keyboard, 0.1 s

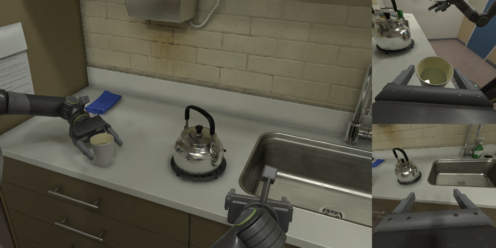R 165 503 588, 20 41 89, 97 0 -22, 100. L -245 598 926, 68 37 -64, -68 0 -73, 100. Camera 661, 1 48 88, 100 -2 0

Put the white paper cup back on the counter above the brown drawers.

-
